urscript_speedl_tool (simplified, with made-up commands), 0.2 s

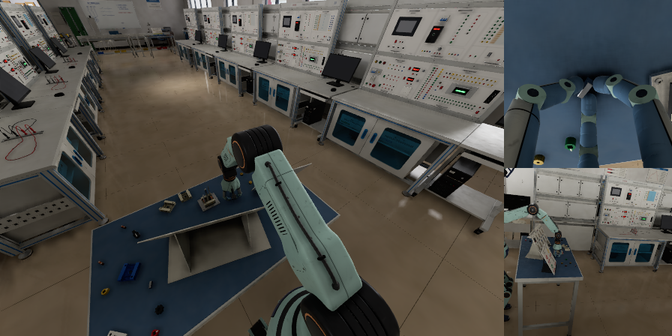R -108 732 567, 0 100 0, -97 0 24, 12, tips 0 -14 147, 13 8 147, -11 7 146. Base. Camera 748, 0 68 74, 100 0 0

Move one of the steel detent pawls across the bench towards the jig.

speedl(in_tool([0.000, 0.000, 0.000, 0.00, 0.00, 0.00]), a=5)
rq_move(213)
set_thumb([0.000, -0.027, -0.003])
set_index([0.020, 0.009, -0.003])
set_middle([-0.018, 0.009, 0.000])
set_base([0.000, 0.000, 0.00])
